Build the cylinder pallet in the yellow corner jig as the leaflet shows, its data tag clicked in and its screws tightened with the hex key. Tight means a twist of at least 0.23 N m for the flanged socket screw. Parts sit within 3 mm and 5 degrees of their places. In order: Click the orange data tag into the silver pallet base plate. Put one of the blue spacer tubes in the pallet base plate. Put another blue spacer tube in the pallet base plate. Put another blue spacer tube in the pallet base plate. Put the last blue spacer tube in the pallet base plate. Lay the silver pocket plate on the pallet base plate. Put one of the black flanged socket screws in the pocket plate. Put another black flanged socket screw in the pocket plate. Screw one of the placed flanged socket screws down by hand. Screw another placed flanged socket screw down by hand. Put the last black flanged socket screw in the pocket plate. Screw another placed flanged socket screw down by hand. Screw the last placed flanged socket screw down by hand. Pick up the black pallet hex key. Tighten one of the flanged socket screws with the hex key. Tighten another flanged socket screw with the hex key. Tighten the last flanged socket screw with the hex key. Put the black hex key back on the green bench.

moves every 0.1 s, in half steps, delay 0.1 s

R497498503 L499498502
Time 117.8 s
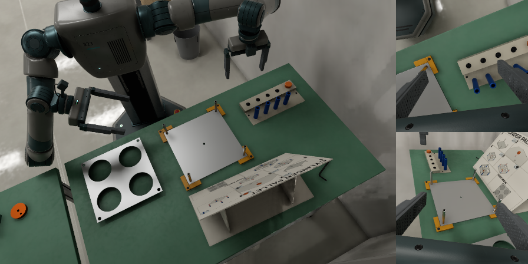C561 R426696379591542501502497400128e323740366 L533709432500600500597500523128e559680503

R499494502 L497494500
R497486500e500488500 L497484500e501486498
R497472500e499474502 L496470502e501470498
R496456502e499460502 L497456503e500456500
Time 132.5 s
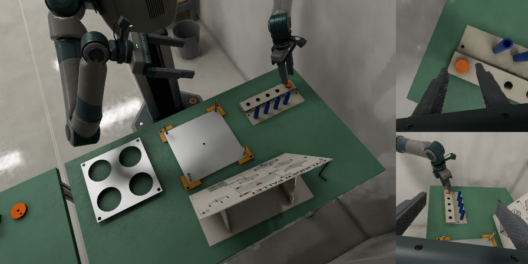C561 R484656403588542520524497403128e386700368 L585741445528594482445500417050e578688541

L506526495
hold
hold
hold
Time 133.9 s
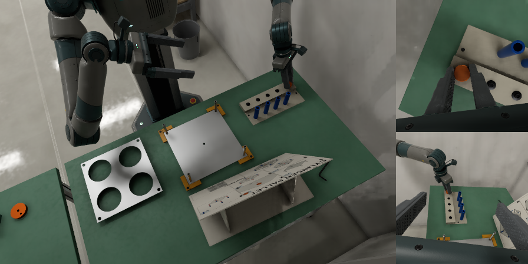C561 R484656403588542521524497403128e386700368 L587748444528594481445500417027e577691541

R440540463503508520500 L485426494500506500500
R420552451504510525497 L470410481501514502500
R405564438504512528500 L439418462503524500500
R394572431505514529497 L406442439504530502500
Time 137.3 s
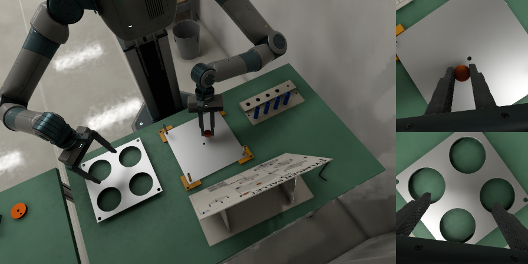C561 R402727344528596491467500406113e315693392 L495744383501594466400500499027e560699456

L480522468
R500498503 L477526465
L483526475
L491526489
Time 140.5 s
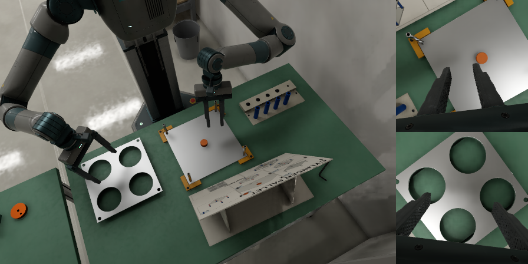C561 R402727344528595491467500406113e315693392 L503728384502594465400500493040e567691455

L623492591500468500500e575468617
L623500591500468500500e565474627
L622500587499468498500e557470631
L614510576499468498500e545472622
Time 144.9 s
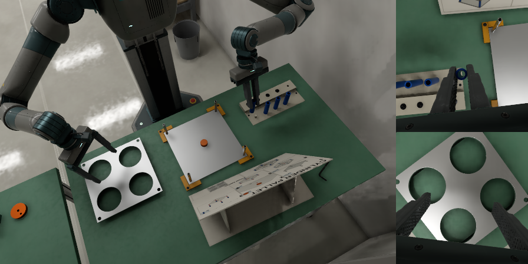C561 R402727345528596490467500406113e315693392 L538718397516593467411500455018e584678477

L384496388500528500500e439478365
L384496388498528501500e434476374
L385496390498528501500e423486383
L384498388498528501500e412494389
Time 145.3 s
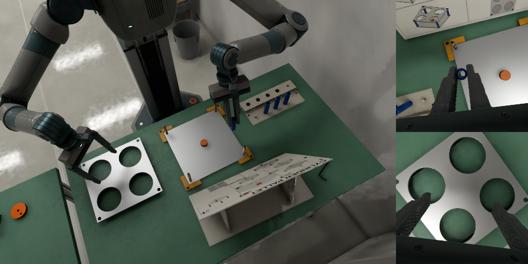C561 R402727344528596491467500406113e315693392 L520717379512594467405501468018e573676452

L384498388498528501500e411490397
L384498388496526501500
L385498390496526501500
L393496396496528501500
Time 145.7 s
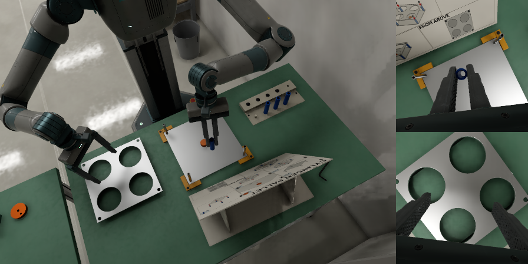C561 R401728344528596491467500406113e315692392 L497717356505594466401501487018e557674433

L404498408496528501500
L430510431496524501500
L455518456496518501500
L481516479
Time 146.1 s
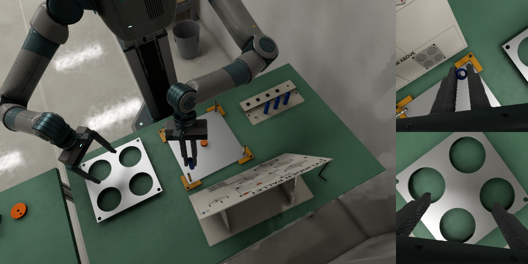C561 R401728344528596491467500406113e315692392 L479718339500593464400501503018e541671420

hold
L501502502498502501500
hold
hold
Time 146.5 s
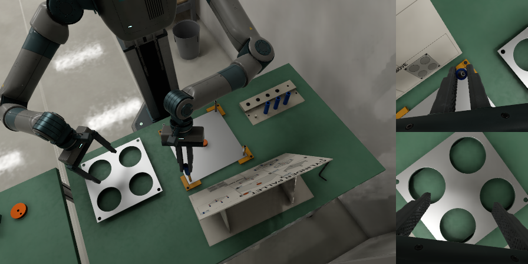C561 R402727344528596491467500406113e315693392 L477720336498593463400500507018e539672419

L501502504
L502506503
L502508503
L502508503
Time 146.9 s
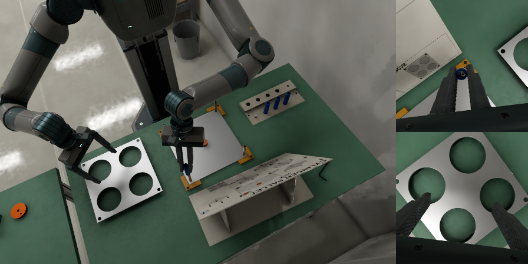C561 R401727344528595491467500406113e315692392 L477721336497593463400500508018e539673420

L501510504
L500512503
hold
hold
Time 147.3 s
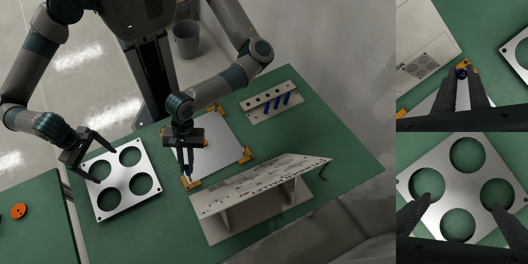C561 R401727344528595491467500406113e315692392 L477723336497593463400500508018e539674420

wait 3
L502498503
L504498505
hold
L502496506
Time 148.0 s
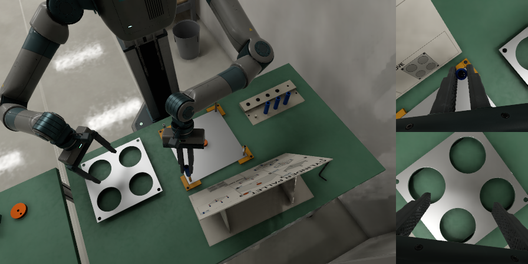C561 R401727344528595491467500406113e315692392 L477724336497593463400500508018e539674420

L501496504
hold
hold
L501512504
L501528504
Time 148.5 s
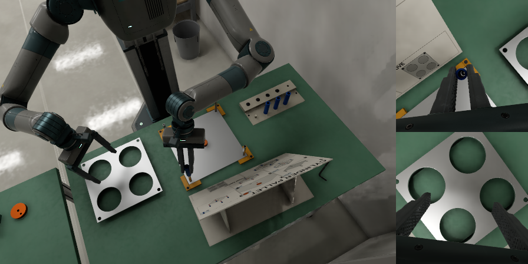C561 R401727344528595491467500406113e315692392 L477724337497593463400500508018e539674420

L501552504
L501564504
L501566504
L501560504
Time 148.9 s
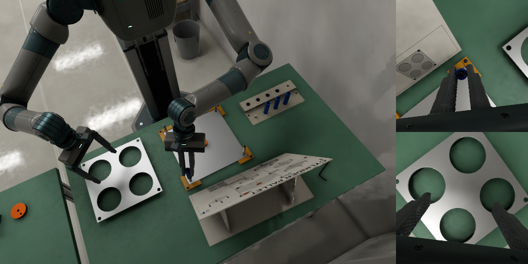C561 R401727344528596491467500406113e315692392 L477733337497593463400500508018e539678422

L501544504
L501532504
L501518504
hold
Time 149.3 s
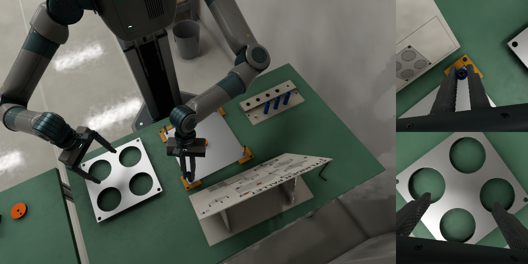C561 R401727344528595491467500406113e315692392 L477741337497593463400500508018e537683423

hold
hold
L501498504500500500520
hold
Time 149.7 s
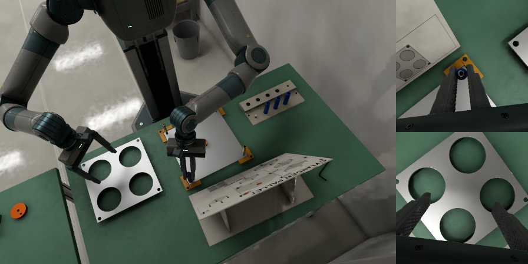C561 R401728344528595491467500406113e315692392 L477742337497593463400500508021e537684424

hold
hold
L501494502
L501478507
L502458516
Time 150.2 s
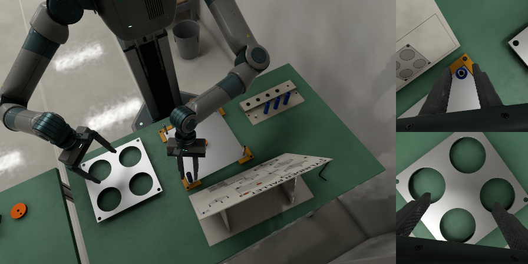C561 R401727344528595491467500406113e315692392 L477742337497593463400500508038e537684424

L510430528
L519414544
L549424568500494500500
L576448590501488502500
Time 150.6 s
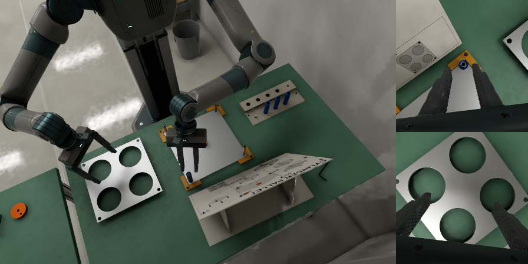C561 R401727344528595491467500406113e315692392 L479730342497593463400500508038e542679424

L601474606503480500500
L611490611503476500500
L612498613504474499500
L612502613504472499500
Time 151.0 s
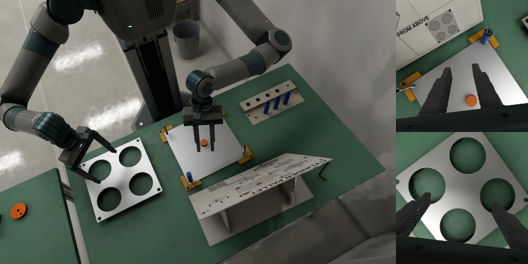C561 R402727344528595491467500406113e315693392 L496725360501593463400500496038e557679436

L611500611503470500500
L614502612503470500500
L614502612503470500500
L615500613503472500500
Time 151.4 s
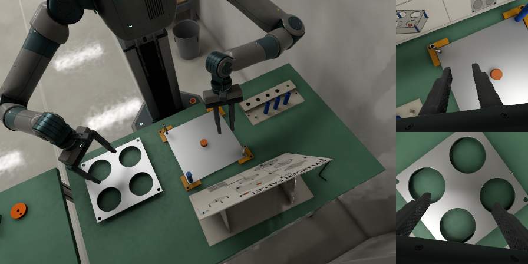C561 R401727344528595491467500406113e314692392 L515725379507593464402500479038e572680454

L612500613502472499500
L612500613502472499500e561476633
L611500611502470499500e555468635
L611502608500470500500e548464641
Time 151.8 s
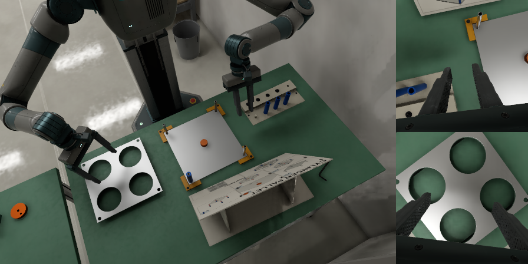C561 R402727344528595491467500406113e314692392 L532725396513593466407500464038e584678476

L605510598499470498500e537466634
L592520581499472498500e524474614
L567532549499476498500e510488571
L540536522499482498500
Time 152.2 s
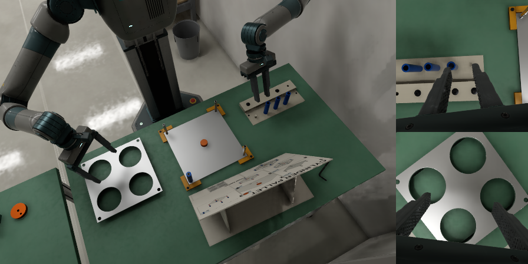C561 R402727345528595491467500406113e314693392 L553727414520593468416500446038e591672500

L519528505
hold
L501502502500498500500
hold
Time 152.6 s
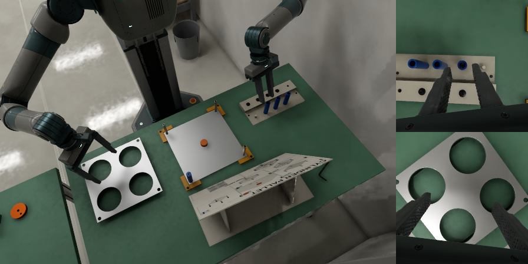C561 R402727344528596491467500406113e315693392 L557732415522593469419500441038e591672505

hold
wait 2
L497498500
L497498500
L497498500
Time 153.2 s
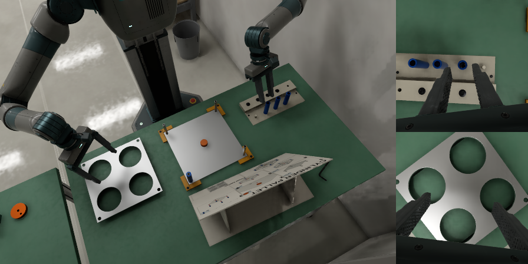C561 R402727344528596491467500406113e315693392 L557732416522593470419500441038e591672505

hold
hold
hold
L503510498
L505524493
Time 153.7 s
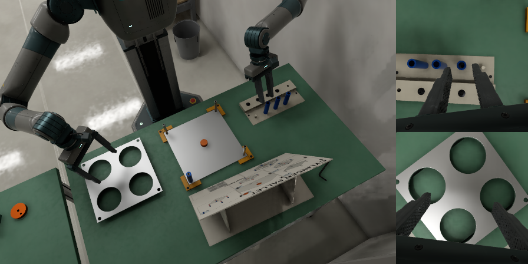C561 R402727344528596491467500406113e315693392 L556732415522593470419500441038e591672505

L507538489
L510544487
L511542489
L508534491
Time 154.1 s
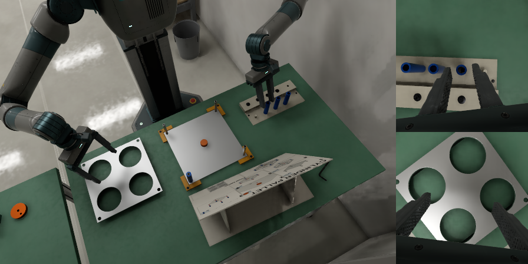C561 R402727344528596491467500406113e315693392 L558739413522593470419500441038e590675504

L503520495
hold
hold
hold
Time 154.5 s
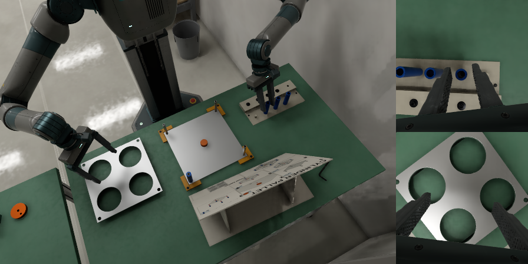C561 R402727344528596491467500406113e315693392 L559742412522593470419500441038e589677504

L500498503500502500462
hold
hold
hold
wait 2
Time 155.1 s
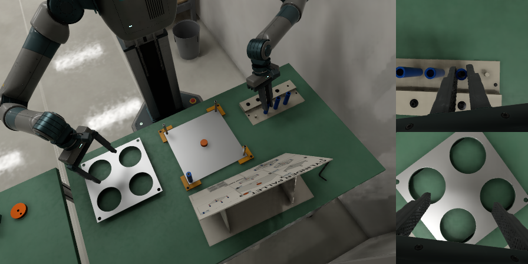C561 R402727344528596491467500406113e315693392 L559742412521593470419500442018e589677504

L500478503
L500454503
L497420502
L488396497
L455390492502506499500e507468444
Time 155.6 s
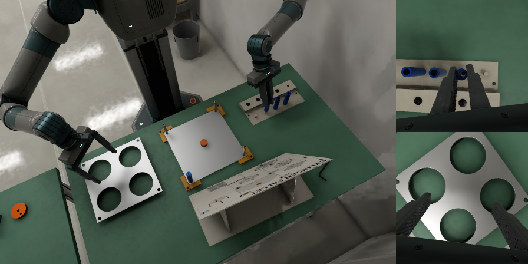C561 R402727344528596491467500406113e315693392 L559736412521593469419499442018e590674504

L418400483503514500500e497480413
L380434477506524501500e483504388
L358468472506532501500e468524375
L344490470504536502500e454534368
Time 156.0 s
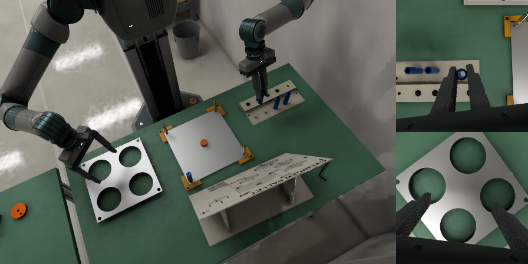C561 R402727345528596490467500406113e315693392 L547719409519593469415500448018e590671492

L341498470502538503500e450518366
L341498470502538503500e446500364
L342498472501538502500e445476363
L342498472501538502500e435480366
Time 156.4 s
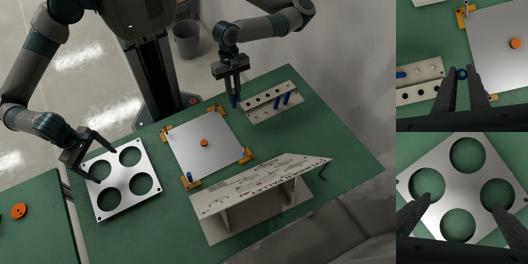C561 R402727344528596491467500406113e315693392 L519718403512594468405501468018e582674468

L342498472501540502500e422494373
L342498472500540503500e409506381
L342498472498538504500e410484385
L344498470497538502500e403476390
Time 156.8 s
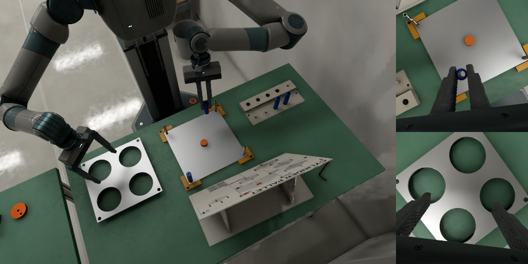C561 R401728344528596491467500406113e315692392 L495718398505594467401501488018e568672444

L347498471497538502500e399482401
L355498474497538502500e400496418
L370498478494538502500e412500437
L405508486494532502500
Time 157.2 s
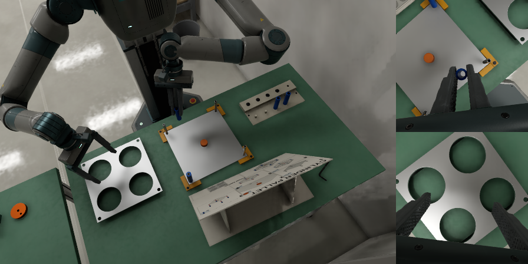C561 R401728344528596491467500406113e315693392 L464718392495594466401500514018e550669425

L441518493496526501500
L473518498
L493508501498508501500
hold
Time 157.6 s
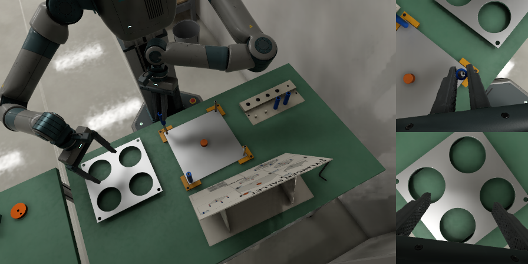C561 R401727344528596491467500406113e315693392 L451720390489593465405500531018e541671420

hold
hold
L500498503
hold
L501498504
